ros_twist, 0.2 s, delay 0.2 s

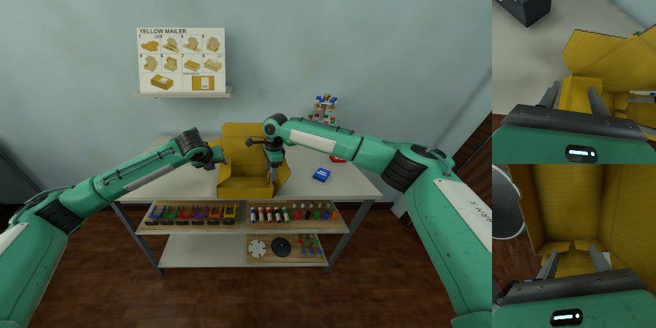R 679 -102 876, 0 0 -100, 99 16 0, 62. L 696 118 909, 62 -20 -75, 4 -96 29, 58. Base. Head 0 35. Camera 140 1 1300, 82 0 -57, 0 -100 0

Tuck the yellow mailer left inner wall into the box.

right_twist: {linear: {x: 0.000, y: 0.000, z: 0.000}, angular: {x: 0.00, y: 0.00, z: 0.00}}
right_gripper: {position: 0.064}
left_twist: {linear: {x: 0.004, y: -0.036, z: -0.085}, angular: {x: -0.11, y: 0.00, z: -0.03}}
left_gripper: {position: 0.058}
cmd_vel: {linear: {x: 0.000, y: 0.000}, angular: {z: 0.00}}
head: {pan: 0.00, tilt: 0.00}
